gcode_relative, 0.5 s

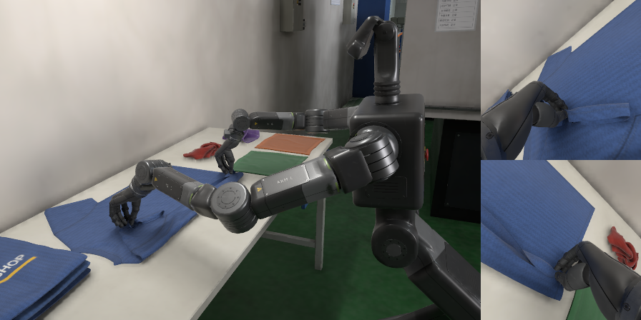R 620 -242 828, -25 1 -97, 97 -1 -25, 0, tips 14 41 123, 21 54 126, 4 54 125, -13 54 122, -28 54 110. L 736 242 828, 9 -1 -100, -100 2 -9, 0, tips 17 -42 124, 22 -55 127, 5 -53 125, -13 -54 122, -28 -55 110. Base. Camera -35 1108 1405, 38 -86 -33, -92 -40 -3

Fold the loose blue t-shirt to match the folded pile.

T1 G91 G1 X6.9 Y0.3 Z0.3 A-0.3 B-1.7 C0.0 S27.3
T1 M100 (thumb) -0.2 -14.6 3.0
T1 M100 (index) 0.5 10.8 0.6
T1 M100 (middle) 0.0 7.1 0.3
T1 M100 (ring) 0.9 2.4 -2.9
T1 M100 (little) 0.1 9.6 -1.1
T2 G91 G1 X6.4 Y0.1 Z0.5 A0.0 B-0.6 C0.5 S27.7
T2 M100 (thumb) -1.1 16.7 2.2
T2 M100 (index) 0.4 -11.5 -0.5
T2 M100 (middle) 0.2 -7.4 0.1
T2 M100 (ring) 1.1 -2.7 -1.9
T2 M100 (little) 2.1 -8.6 -0.8
